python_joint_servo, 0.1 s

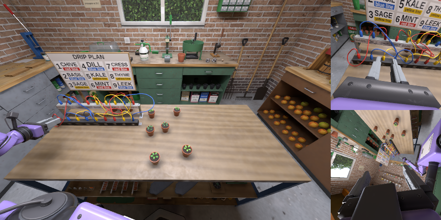R joints 152 83 95 89 98 131 -97, 310 -367 560, 37 78 -51, -89 14 -44, 94. L joints 47 127 94 98 50 -28 65, 368 721 158, 91 17 -38, 18 -98 -2, 30. Torso joints 706. Base. Head 15 42. Camera 130 22 609, 72 19 -67, 26 -97 0
right.servo_j([2.645, 1.454, 1.656, 1.548, 1.706, 2.284, -1.695])
right.gripper.move(0.094)
left.servo_j([0.820, 2.220, 1.645, 1.704, 0.872, -0.494, 1.141])
left.gripper.move(0.030)
torso.move(0.706)
base.move(0.000, 0.000, 0.000)
head.move(0.263, 0.734)

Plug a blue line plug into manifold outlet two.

right.servo_j([2.645, 1.453, 1.657, 1.548, 1.707, 2.284, -1.694])
left.servo_j([0.625, 2.313, 1.764, 1.697, 0.775, -0.744, 1.418])
